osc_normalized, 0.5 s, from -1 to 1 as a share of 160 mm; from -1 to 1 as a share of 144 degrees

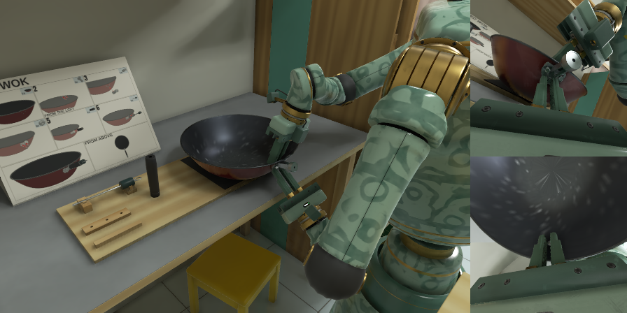R 375 145 87, 25 18 -95, -10 -97 -21, 9. L 356 149 61, 80 -21 56, -44 -85 31, 8. Base. Camera 24 830 537, 49 -71 -50, -82 -57 1

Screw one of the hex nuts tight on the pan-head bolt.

[0.000, 0.000, 0.000, 0.000, 0.000, 0.000, 0.89, 0.003, 0.015, -0.004, 0.129, -0.034, 0.089, 1.00, 0.000, 0.000, 0.000]
